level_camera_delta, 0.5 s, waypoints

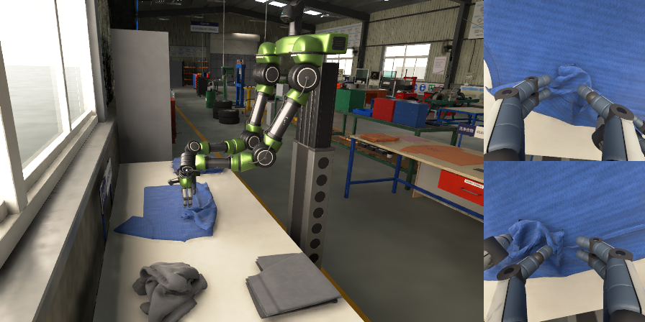R -245 649 1567, 0 100 0, -3 -1 100, 36, tips 0 -27 146, 12 26 146, -12 25 146. L -256 649 1456, 0 100 0, -37 0 93, 39, tips 0 29 145, 12 -28 146, -12 -28 147. Base. Camera 746, 1 28 96, 100 -3 0

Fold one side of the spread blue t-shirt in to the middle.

R506574493500500500501t500500500i500500500m500500500 L496573501500500500501t500500500i500500500m500500500 B500500500
